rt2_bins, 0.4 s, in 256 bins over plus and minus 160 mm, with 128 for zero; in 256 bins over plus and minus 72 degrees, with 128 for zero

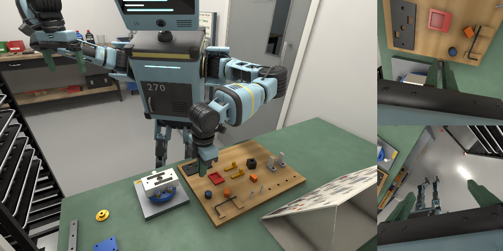R 410 -257 410, 0 0 -100, 0 -100 0, 110. L 520 244 119, 0 0 -100, 80 60 0, 11. Base. Camera 1008 296 603, -83 -16 -53, -19 98 0

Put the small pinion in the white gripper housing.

0 128 128 128 128 128 128 0 148 58 142 128 128 127 254 128 128 128
